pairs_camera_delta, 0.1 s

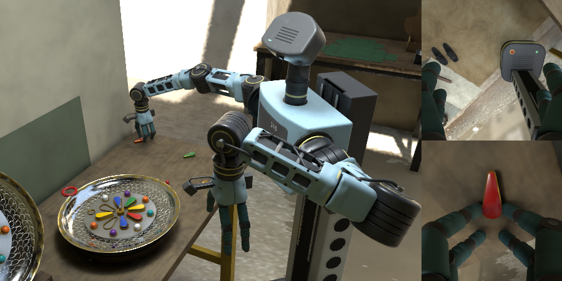R -288 -17 1822, 4 84 54, -56 -43 71, 20, tips 18 -17 131, 19 19 131, -19 16 130, -19 -15 130. L 34 178 861, -1 86 50, -27 -49 83, 112, tips 19 66 131, 19 -66 131, -19 -66 131, -19 66 131. Base. Camera 919, 1 -87 -50

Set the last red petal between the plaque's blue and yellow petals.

R: position x=+0 y=+0 z=+0 grip=-16 thumb thumb_x=+0 thumb_y=+9 thumb_z=-3 index index_x=+0 index_y=-15 index_z=-5 middle middle_x=+0 middle_y=-12 middle_z=-5 ring ring_x=+0 ring_y=+12 ring_z=-5 | L: position x=+0 y=+0 z=+0 rotation rx=+0.0 ry=+0.0 rz=+0.1 | base forward=+0 left=+0 turn_left=+0.0
